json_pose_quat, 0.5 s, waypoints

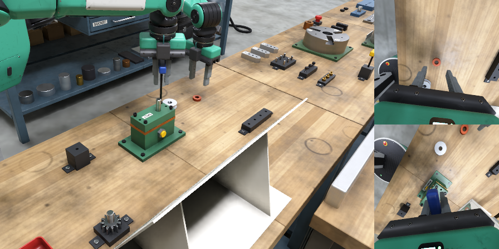R 591 196 170, 0 0 -100, 82 57 0, 17. L 604 419 82, 0 0 -100, 97 -24 0, 50. Camera 985 -468 580, -34 74 -58, 88 46 7
{"right": {"position": [0.591, 0.196, 0.170], "rotation": [0.002, 0.464, 0.886, 0.000], "gripper": 0.017}, "left": {"position": [0.604, 0.419, 0.082], "rotation": [0.001, 0.786, 0.618, -0.002], "gripper": 0.050}}

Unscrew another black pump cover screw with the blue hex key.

{"right": {"position": [0.591, 0.197, 0.165], "rotation": [0.001, 0.714, 0.700, -0.002], "gripper": 0.000}, "left": {"position": [0.604, 0.418, 0.082], "rotation": [0.000, 0.786, 0.618, -0.002]}}
